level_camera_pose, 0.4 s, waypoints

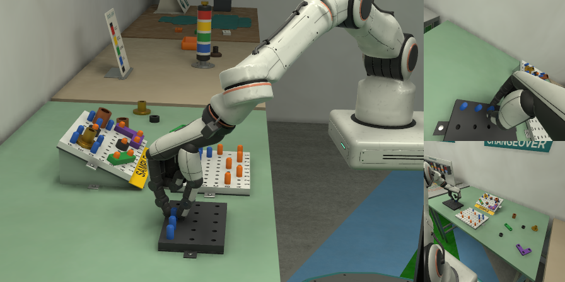R -57 548 1266, 1 100 1, -89 0 45, 1, tips 21 49 176, 23 81 178, 9 62 104, -14 57 92, -30 56 84. Camera 591, 1 31 95, 100 -3 0
R486637566501600501411500545001t500500500i500500500m500500500r500500500l500500500

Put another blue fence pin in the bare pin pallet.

R486626569501600501411500545000t501509498i501492497m500499492r500500493l501501494
